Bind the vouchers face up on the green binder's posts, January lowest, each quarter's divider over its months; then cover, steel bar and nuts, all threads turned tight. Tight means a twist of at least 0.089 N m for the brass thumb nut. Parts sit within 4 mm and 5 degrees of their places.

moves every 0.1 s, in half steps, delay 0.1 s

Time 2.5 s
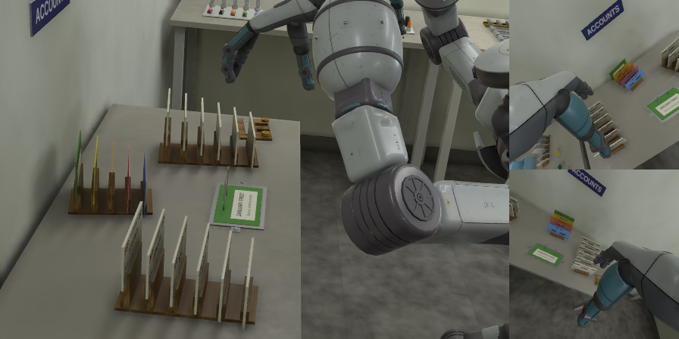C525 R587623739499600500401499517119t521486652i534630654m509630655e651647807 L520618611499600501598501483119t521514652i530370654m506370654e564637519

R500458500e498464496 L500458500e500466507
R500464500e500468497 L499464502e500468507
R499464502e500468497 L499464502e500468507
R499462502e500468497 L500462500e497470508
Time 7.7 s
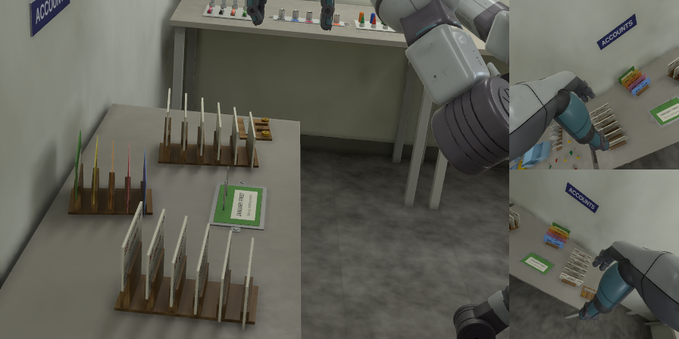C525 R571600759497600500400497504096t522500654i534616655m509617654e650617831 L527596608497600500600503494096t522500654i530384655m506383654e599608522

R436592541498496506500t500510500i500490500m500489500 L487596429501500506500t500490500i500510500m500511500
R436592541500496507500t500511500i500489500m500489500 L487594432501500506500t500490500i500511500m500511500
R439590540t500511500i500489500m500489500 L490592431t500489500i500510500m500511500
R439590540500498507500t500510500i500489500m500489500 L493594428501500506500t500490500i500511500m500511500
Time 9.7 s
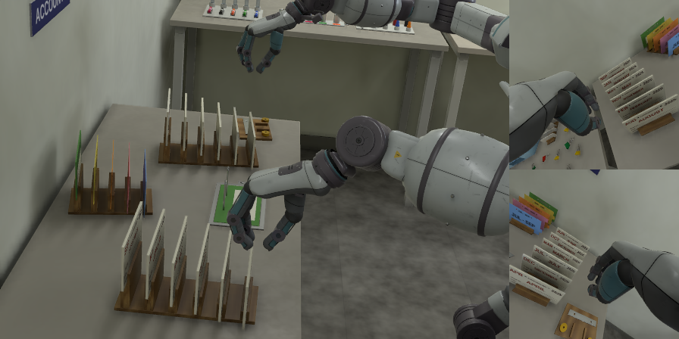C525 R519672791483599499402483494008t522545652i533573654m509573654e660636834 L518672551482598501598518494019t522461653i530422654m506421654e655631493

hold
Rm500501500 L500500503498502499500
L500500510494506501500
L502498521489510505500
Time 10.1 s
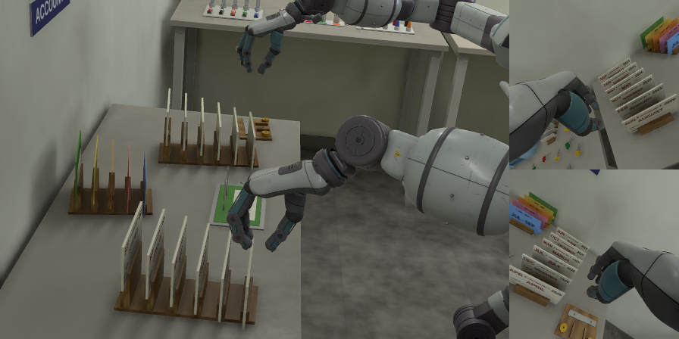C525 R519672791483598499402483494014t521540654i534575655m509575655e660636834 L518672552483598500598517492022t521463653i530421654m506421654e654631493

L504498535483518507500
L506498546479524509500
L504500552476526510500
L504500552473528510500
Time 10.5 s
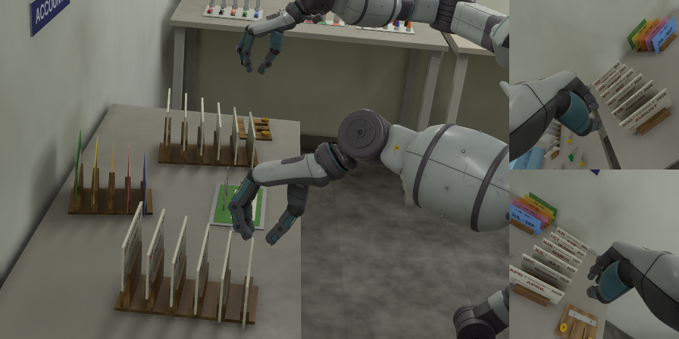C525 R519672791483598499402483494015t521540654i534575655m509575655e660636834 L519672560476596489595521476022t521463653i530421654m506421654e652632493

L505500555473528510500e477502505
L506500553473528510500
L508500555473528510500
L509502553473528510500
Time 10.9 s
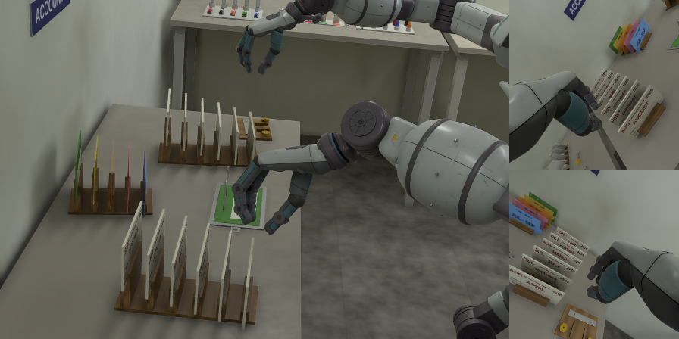C525 R519672791483598499402483494015t521540654i534575655m509575655e660636834 L519672570466591476586520454022t521463653i530421654m506421654e647633495

L507502552473526510500
L507504552472526512500
L506504553472526512500
L507504552472524512500
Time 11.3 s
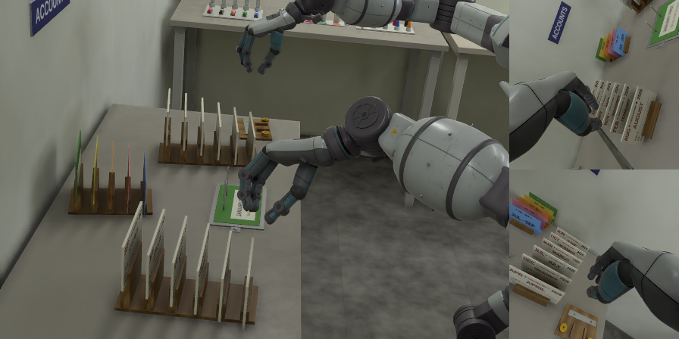C525 R519672791483598499402483494015t521540654i534575655m509575655e660636834 L520672580454582466575515435022t521463653i530421654m506421654e642635496

L507504552472524512500
L507506552471524513500
L505506551471524513500
L505506551469524512500
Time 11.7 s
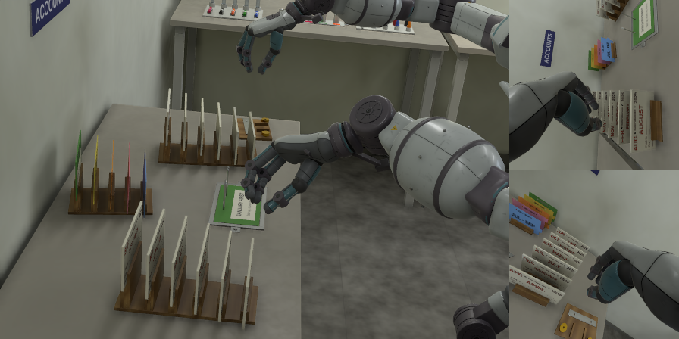C525 R519672791483598499402483494015t521540654i534575655m509575655e660636834 L521672590441570459562507422022t521463653i530421654m506421654e635638499

L507506552469524512500
L507508552471524513500e467508515
L508510550471524513500
L507510549471522513500
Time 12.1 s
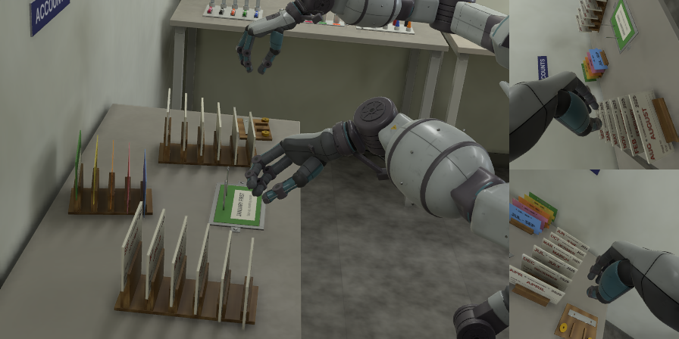C525 R519672791483598499402483494015t521540654i534575655m509575655e660635834 L521673600429555456548494413022t521463653i530421654m506421654e628641502

L507512549470522515500
R497502488 L505510551470522515500
R492502467 L507512549470522515500
R486502441 L507512549470520515500
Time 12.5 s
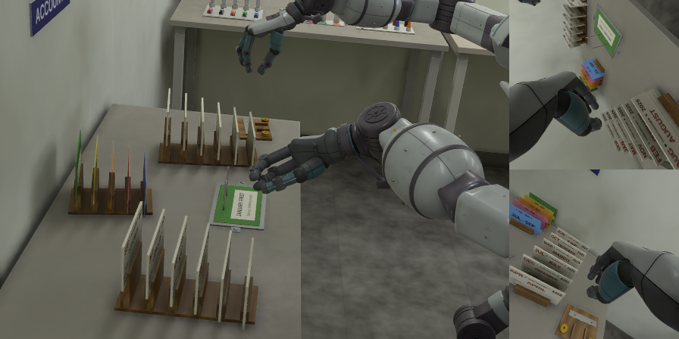C525 R519672789483598499402483494015t521540654i534575655m509575655e659636833 L522675610417538458536478409022t521463653i530421654m506421654e621644506

R479500413500502500500 L505512548470520515500
R473502394500502503500 L505514548470520515500e464514526
R471502386500502503500 L506514546470520515500e468508521
R472504384 L505516548470520515500
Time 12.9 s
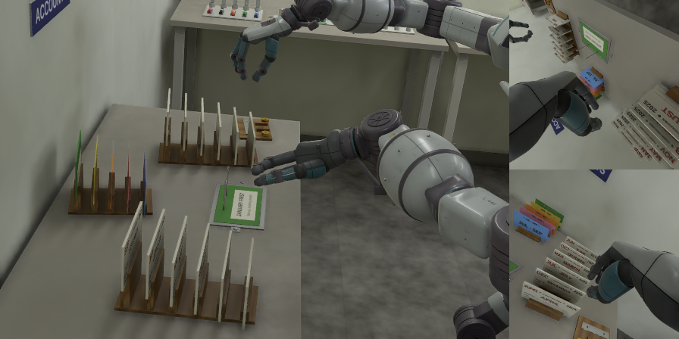C525 R514673770482598499402482495015t521540654i534575655m509575655e647640830 L522676620409520464527462411022t521463653i530421654m506421654e614648510

R474502385500502500500 L505516548468520517500
R471502386 L505518548468518517500
R471502386500502500500 L505518545470518518500
R472502384500502503500e412524451 L505518545470518518500
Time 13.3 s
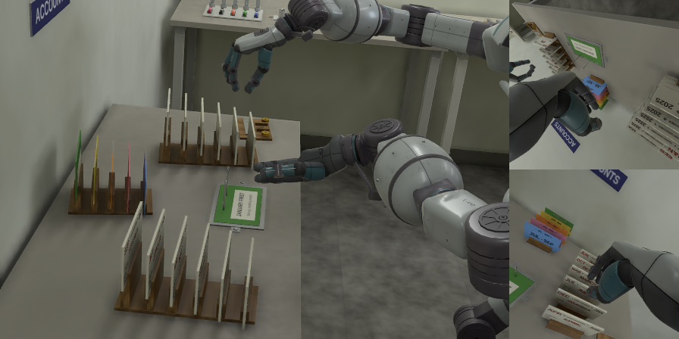C525 R509673747482598499402482496015t521540654i534575655m509575655e630647822 L523679630404503473521446419022t521463653i530421654m506421654e608651516

R474502385500504503500e413516450 L505518545468518517500
R473500387 L506516546468518517500
R473504387500502500500 L503518547468518517500
R471502386 L502518546469516519500
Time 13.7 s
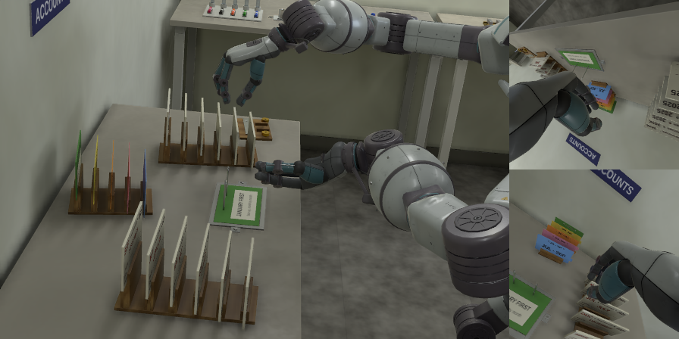C525 R503674724481598500402481498015t521540654i534575655m509575655e612651811 L524682640402487487519431430022t521463653i530421654m506421654e602655521

R472504384499502502500e415516427 L502520546469516519500e471510531
R471502386e419510424 L505522545469516519500e471508531
R473502387500502503500e421508418 L503520544469516519500e472508532
R474502385502502501500e424510414 L505522545469514519500e472512532
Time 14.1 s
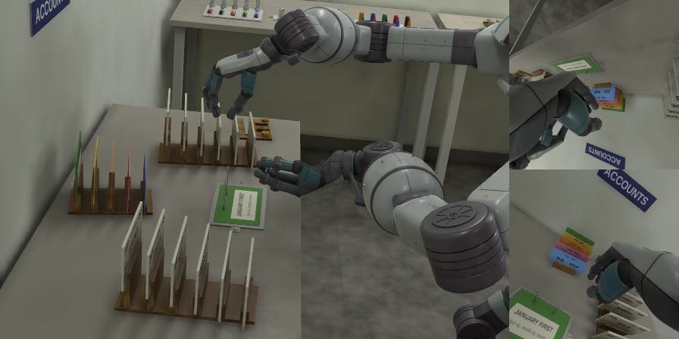C525 R498674701481598500402481499015t521540654i534575655m509575655e596653795 L524685649404472502522420444022t521463653i530421654m506421654e596657528

R472504384e428508409 L502522546469514519500e471508533
R472502384499502502500e432506407 L502522546468516521500
R471504386e437504406 L500522544468516521500
R473504387500502503500e442504402 L503520544469514519500
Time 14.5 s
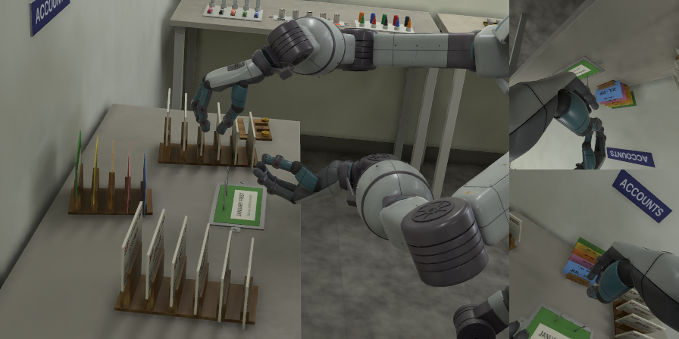C525 R492675678480598500402480501015t521540654i534575655m509575655e583655776 L524689659410461519530413460022t521463653i530421654m506421654e590659534

R474502385500502503500e446500400 L502518546470512521500
R474502385e450498398 L502522546469512522500
R474502385499502502500e454496396 L500524544469512522500
R471502386e459496392 L500522544469512522500
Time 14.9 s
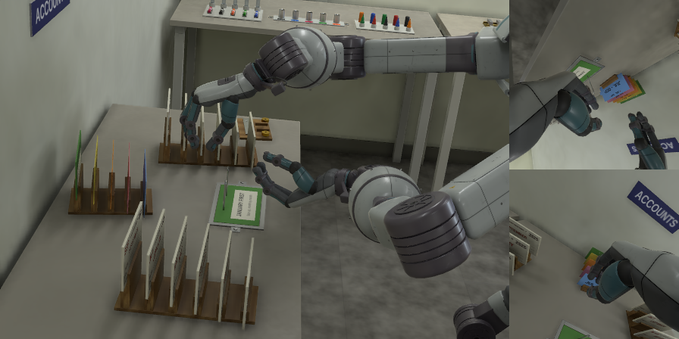C525 R487676655480598500402480502015t521540654i534575655m509576655e573654756 L525693669419454535540411477022t521463653i530421654m506421654e585660541

R471502386500502503500e465494391 L500522544469512522500
R474502385500502503500e470492387 L502520546469512522500
R474502385500504503500e476490386 L500520544469512522500
R474502385e481488386 L500518542470510521500
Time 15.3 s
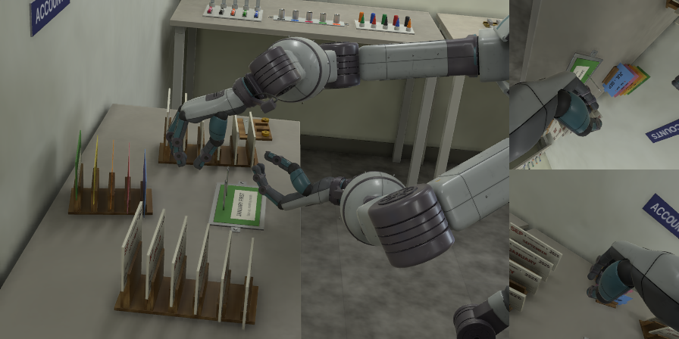C525 R482676632479598501402479504015t521540654i534575655m509576655e567652733 L525697679430451552552415492022t521463653i530421654m506421654e579660549

R473504387499502502500e485488383 L502518538473510517500
R473504387e491482385 L502514528480506515500
R474504385499502502500e493456387 L500508517489504509500
R474504383e496426389 L500502507495502504500
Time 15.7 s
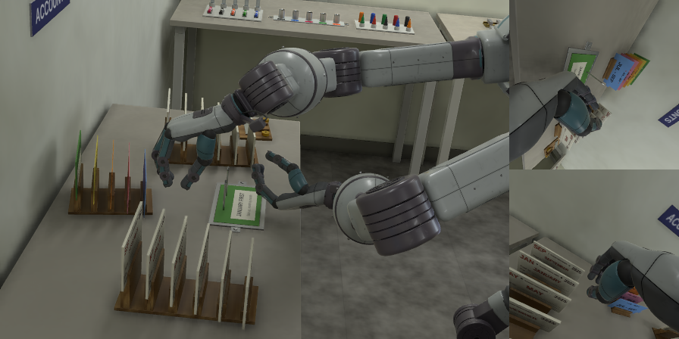C525 R476677609479598501402479505015t521540654i534575655m509576655e565647709 L525700686437453562561421501022t521463653i530421654m506421654e576659555

R474506385500502503500e502416384
R476514399e512444388
R481528420e518482407
R485538450498500503500
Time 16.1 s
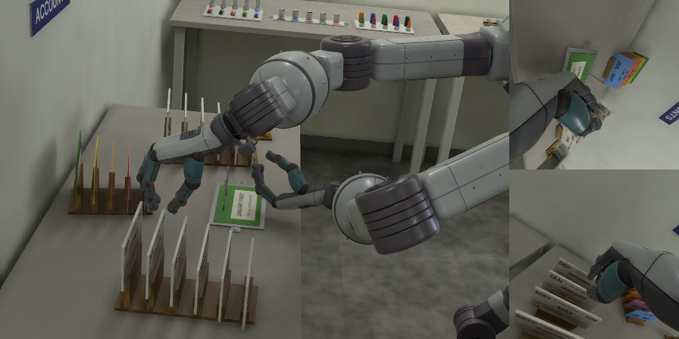C525 R472679589479598502403479506015t521540654i534575655m509576655e567636686 L526700686438453563561421501022t521463653i530421654m506421654e576659555

R492536477 L499502502
R496524495
R499510502
hold
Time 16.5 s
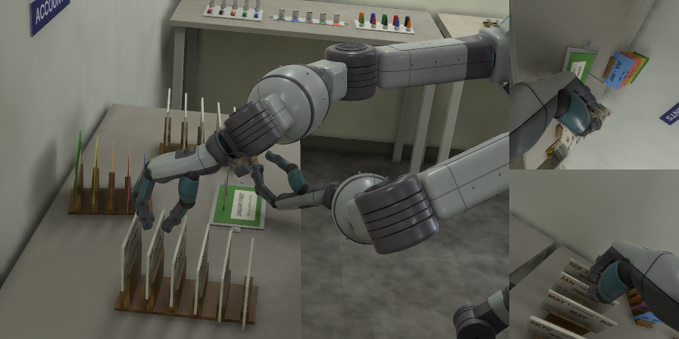C525 R471685586477597502403477507015t521540654i534575655m509576655e568639682 L525700686438453563561421501022t521463653i530421654m506421654e576659555

hold
hold
R498504506
R497508508
R497516510
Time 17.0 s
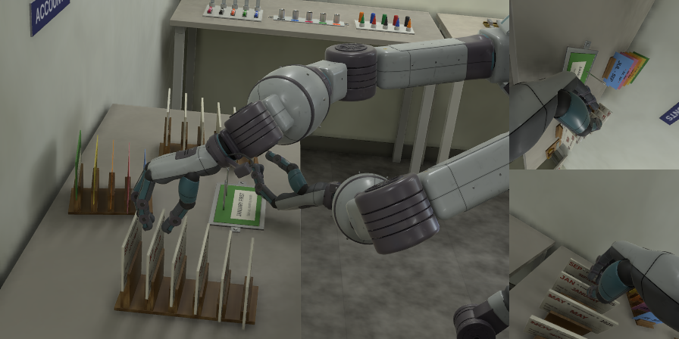C525 R471685586477597501403477507015t521540654i534575655m509576655e568639683 L525700686438453563561421501022t521463653i530421654m506421654e576659555

R499522509
R498526506
R499526502
R501520498
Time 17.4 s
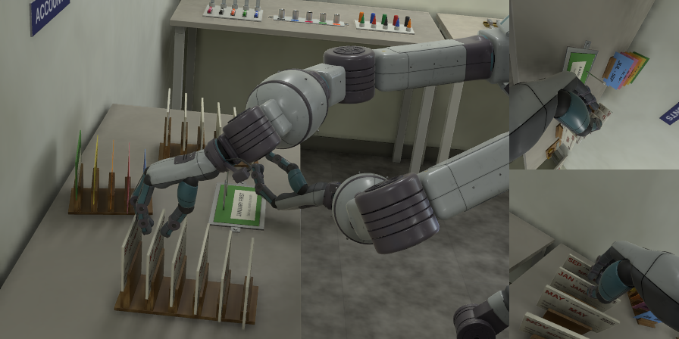C525 R470689588477597501403477506015t521540654i534575655m509576655e568642684 L525700686438453563561421501022t521463653i530421654m506421654e576659555

R500516500
R500508500
hold
hold
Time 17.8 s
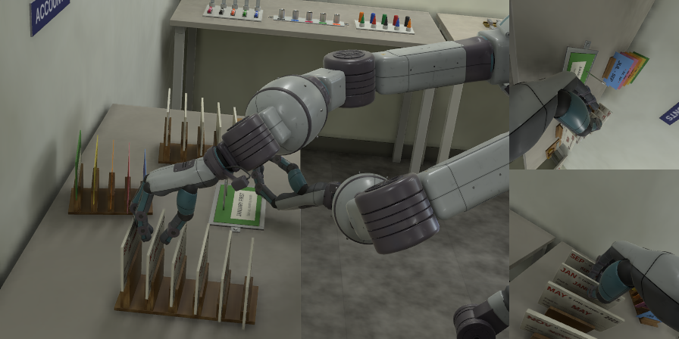C525 R470692588477597501403477506015t521540654i534575655m509576655e568643684 L525700686438453563561421501022t521463653i530421654m506421654e576659555

hold
R497500500500500493500t500505500i500496500m500496500
R497500500501500486500t500507500i500494500m500495500
R496498499498500482500i500494500m500495500
R496500499497500483500t500506500i500494500m500495500
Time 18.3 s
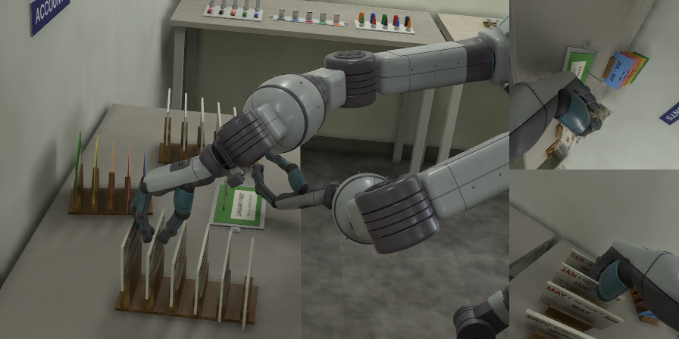C525 R470692587485599501401485506004t521546654i534570655m509571655e569642681 L525700686438453563561421501022t521463653i530421654m506421654e576659555

R496500502498500489500t500506500i500494500m500495500
Rt500501499i500499499m500495499
Rt501515495i498492497m500494497
Rt503529487i496486493m499489493
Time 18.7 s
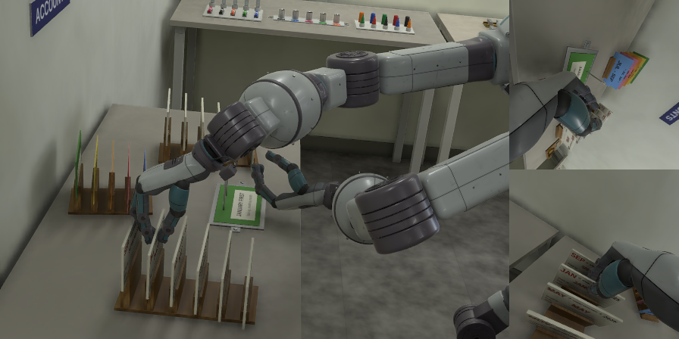C525 R470692588490599500401490507001t521546654i534568655m509568655e570642680 L526700686438453563561421501022t521463653i530421654m506421654e576659555

R500496500t505540481i495481492m498485491
R500490500m498484491
R500472503i497481491e496482505
R500456507t506537482i498480491e493472510
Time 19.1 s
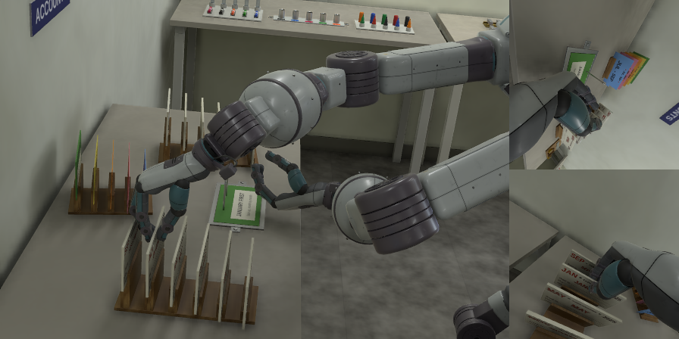C525 R470690588490599500401490507000t520549653i532567655m508568654e569641680 L525700686438453563561421501022t521463653i530421654m506421654e576659555

R500434520e489458529
R503426537e482440546
R504420557501500498500e482440566
R507426569501500496500e484454574
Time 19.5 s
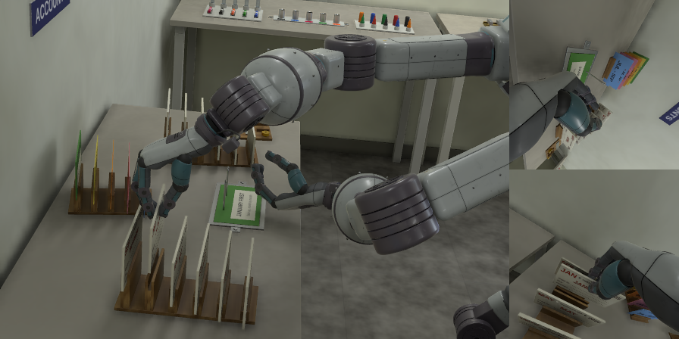C525 R470676594489599501401489507000t521549653i534567655m509568654e566631688 L525700686438453563561421501022t521463653i530421654m506421654e576659555

R513448581498500489500e484470584
R520470593498500482500e487462594
R527494603498500472500e492474597
R529502610498500469500e494488594
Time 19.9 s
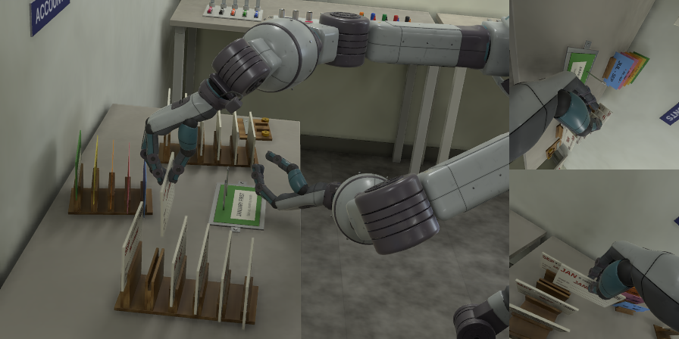C525 R474669612500600500400500507000t521549653i534567655m509568654e563624707 L525700686438453563561421501022t521463653i530421654m506421654e576659555

R533512612497500466500e498508592
R533512612497498466500e500512589
R533512612497498466500e506514588
R533512612497500466500e508516582
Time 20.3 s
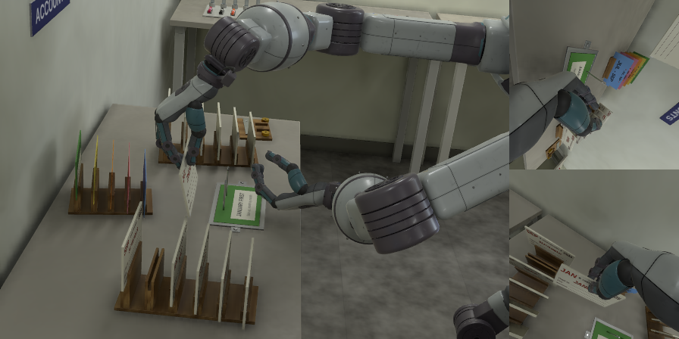C525 R482671633521598498402521506000t521549653i534567655m509568654e563626726 L526700686438453563561421501022t521463653i530421654m506421654e576659555

R533512612497500466500e510516576
R533516612498500464500e511518570
R533514612499500467500e513516568
R533514612499500467500e517516569
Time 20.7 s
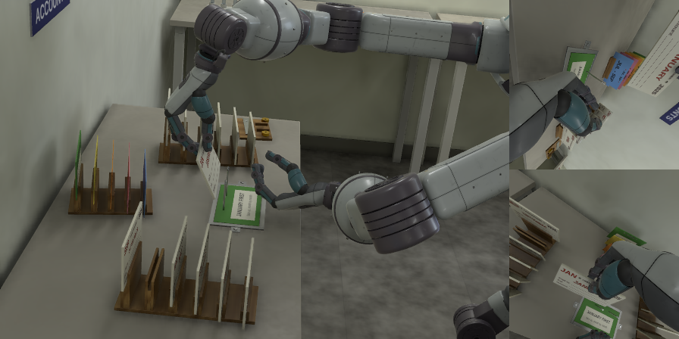C525 R489674655542591497409542506000t521549653i534567655m509568654e566629741 L525700686438453563561421501022t521463653i530421654m506421654e576659555

R533514612499498467500e518516564
R533516612497498466500e518516560
R532516607499500467500e519518553
R529514600499500470500e518514547 L498498499
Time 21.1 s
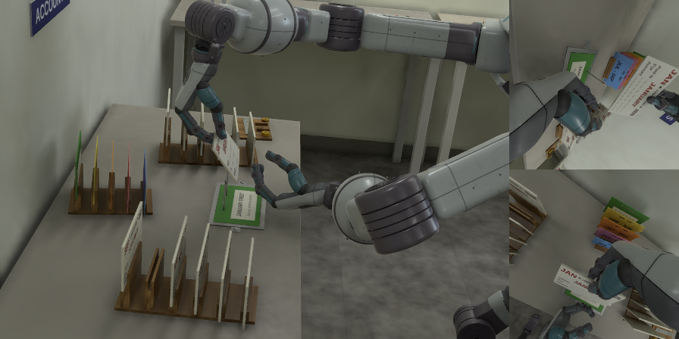C525 R497676677560580496420560505000t521549653i534567655m509568654e569633754 L525700686438453563561421501022t521463653i530421654m506421654e576659555

R522510575499500477500e513510534 L492494497
R515508550499500484500 L486486495
R508504523 L484484496
L485488497
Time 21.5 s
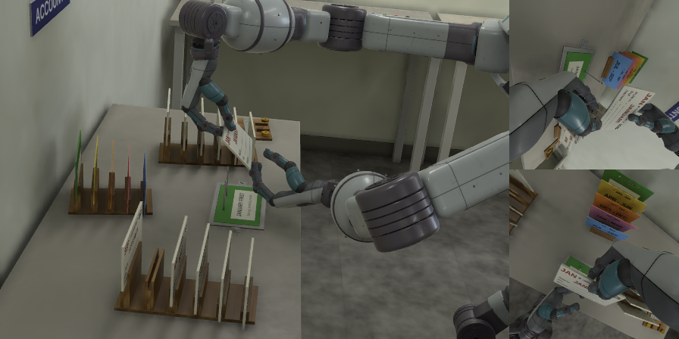C525 R501677689569573495428569504000t521549653i534567655m509568654e571634760 L523698685438453563561421501022t521463653i530421654m506421654e576657554

hold
R500500500501500498500
hold
R500500500
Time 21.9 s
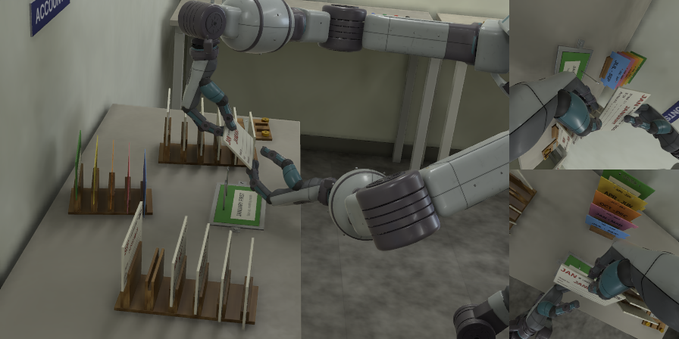C525 R501677689569572496428569505000t521549653i534567655m509568654e571634759 L522697685438453563561421501022t521463653i530421654m506421654e576657554

hold
L498498499
L494496501
L489492502499498502500
L482488504499496504500
L477484505499496504500
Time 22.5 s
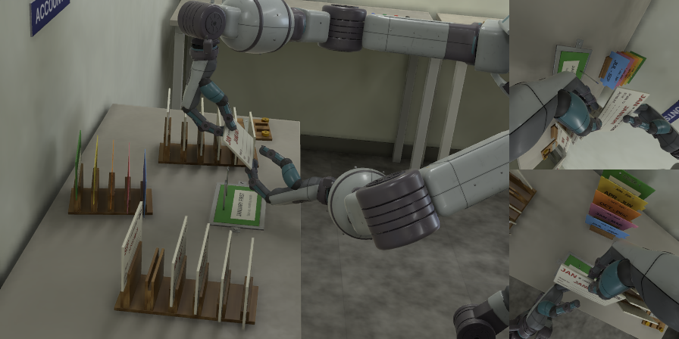C525 R501677689569572496428569505000t521549653i534567655m509568654e571634759 L521696685438453562561421502022t521463653i530421654m506421654e575656554

L475484504499496504500
L478484504499498504500
L485490504499498504500
L492494501
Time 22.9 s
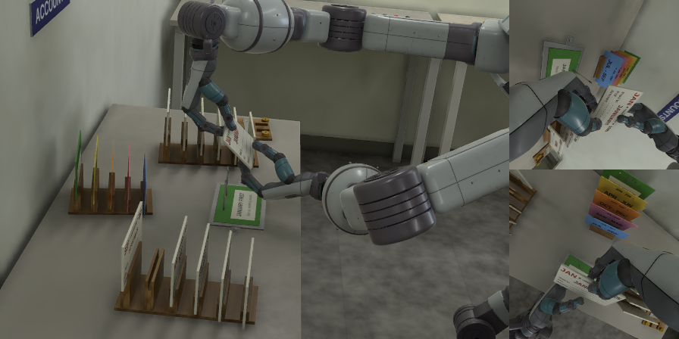C525 R501677689569572496428569505000t521549653i534567655m509568654e571634759 L516693686438451561564423504022t521463653i530421654m506421654e574655556

L497498500
hold
hold
hold
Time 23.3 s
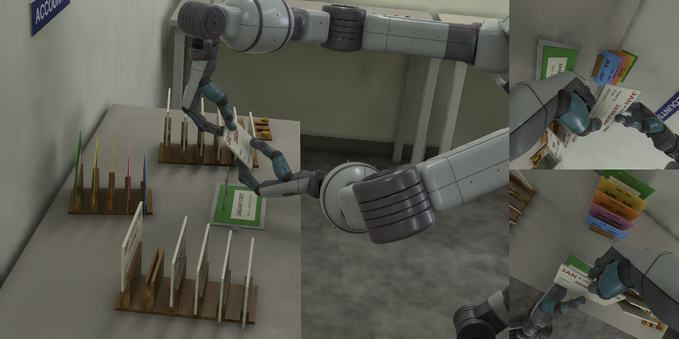C525 R501677689569572496428569505000t521549653i534567655m509568654e571634759 L515692686438451561564424504022t521463653i530421654m506421654e574655556

Lt500496500i500502500m500503500
L500500500499498502500t500494500i500504500m500505500
L500500500500500500500e496494505
Lt500495500i500504500m500505500
Lt500496500i500504500m500505500
Lt500496500i500504500m500505500
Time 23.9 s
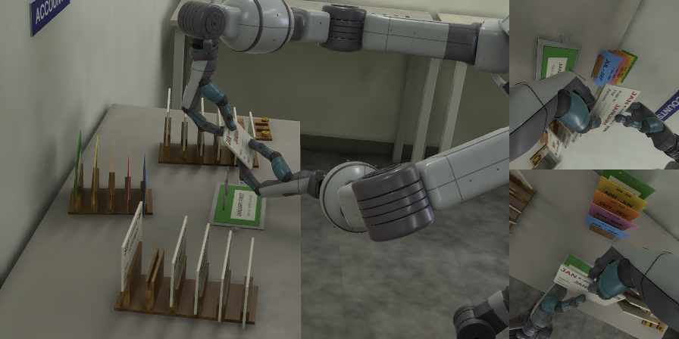C525 R501677689569572496428569505000t521549653i534567655m509568654e571634759 L515692686438451561565424504010t522456653i530425654m506427654e574654556

Lt500496500i500504500m500505500
Lt500496500i500504500m500505500
Lt500501500i500504500m499500500
Li500504500m500499499
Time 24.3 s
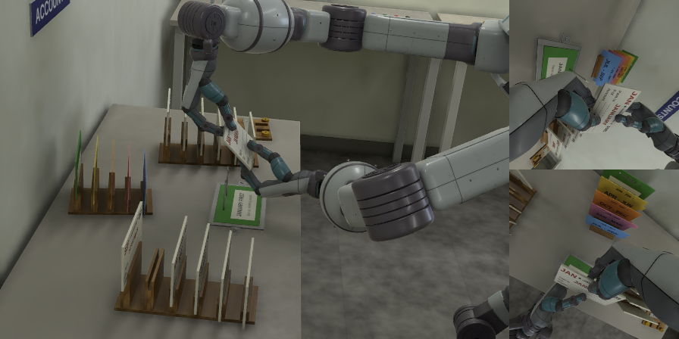C525 R500677689569572496428569505000t521549653i534567655m509568654e571634759 L516692686438451561564424504002t522454654i530430654m506431655e574654556

Rt507537482 Lt500498499i500501500m500501499
Lt501483495i500507497m501506498
Lt503470488i499515493m501511496
Rt503520493i497490496m499491496 Lt505461482i499523489m501514494
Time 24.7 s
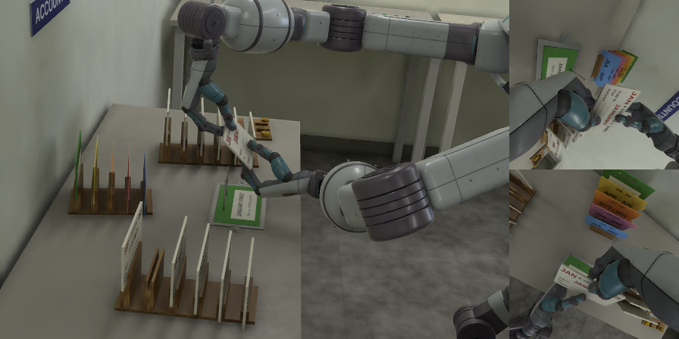C525 R501677689569572496428569505000t521549653i534567655m509568654e571634759 L515692686438451561564424504000t522452653i530432654m506432654e574654556

Rt499500500i500499500m500499500 Lt505463482
Rt500499500i500501500m500501500 Lm500513493
hold
R497498500t500500499i500501499m500501499 L501502498t504464483
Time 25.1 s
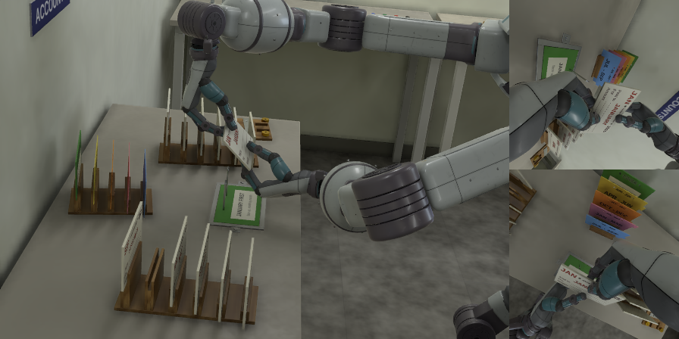C525 R500677689569572496428569505002t521546654i534568655m509569654e571634759 L516692686438451561564424504000t522451653i531432654m506432654e574654556

R490490500i500501500m500501500 L506506499501500498500
R481482499499500504500t500496500i500505500m500505500 L511512498500500493500
R476474495500500510500t500493500i500508500m500507500 L516514499499500487500
R475474490500500520500t500494500i499506500 L516514499499500477500
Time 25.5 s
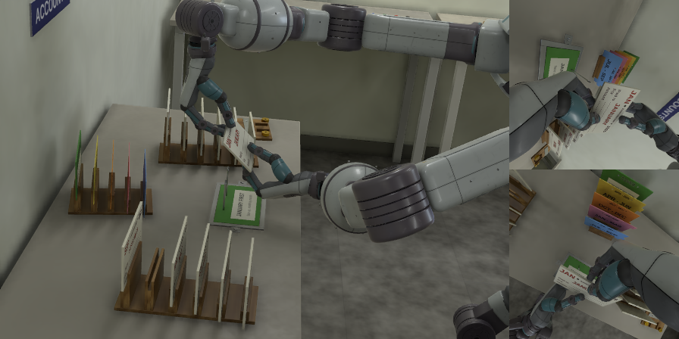C525 R498675689568573496427568505007t521544653i534572655m509572654e570632757 L517694686436453561562422504000t522451653i531432654m505433654e574655556

R477476484503500530500t500497500i500503500m500502500 L513510499498502469500
R480482480503500537500 L508508499497502463500
R481484479504500540500t500501500i500499500e512486528 L508506499498502462500
R481486482501500540500e512490531 L508510499498500459500
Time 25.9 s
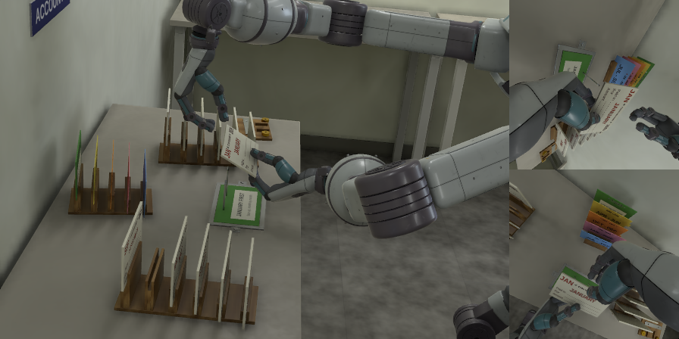C525 R493671685552585497415552505016t521540653i534576655m509576654e572630761 L519697686428468562544410504000t522451653i531432654m505433654e574649553

R482484480501500540500e512492528 L508508499498502459500
R482486480501500540500e510498524 L508510499496502460500
R481484479502500541500e509494521 L507508497496502460500
R482486477504500540500 L507508497498502462500
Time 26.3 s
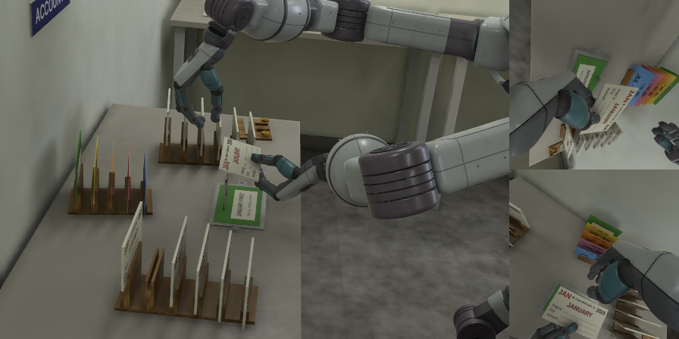C525 R488669681527596498404527506014t521541653i534575655m509576654e574628766 L521700685423489563518402505000t522451653i531432654m505433654e573638552

R484486478502500538500 L504506498497502463500
R484490481502500538500 L503506500498500469500
R484490481500500537500 L502502501498500479500
R486492482501500533500 L502502501499500487500t504465483m502514493
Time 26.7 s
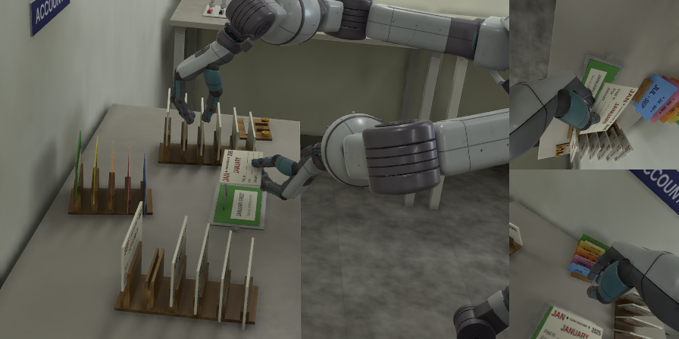C525 R483666677500600500400500506014t521541653i534575655m509576654e575629769 L522702685423507563495400505000t522451653i531432654m505433654e572629552

R489494487501500523500
R494498491501500513500
Re502494504
R500500500
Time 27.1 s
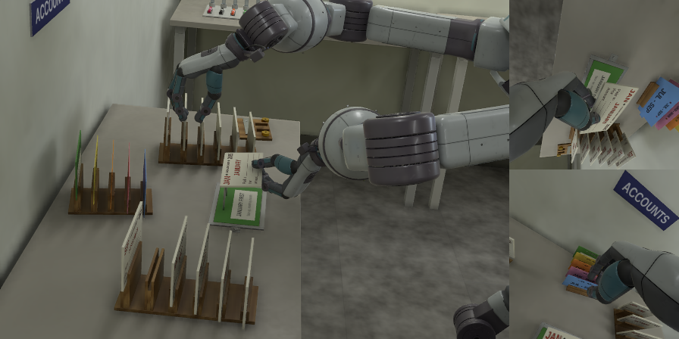C525 R481665675486599501401486506014t521541653i534575655m509576654e576630770 L522702685423510563491401505000t522451653i531432654m506432654e572628552

hold
hold
L499504502497502500500
L498508503496504499500
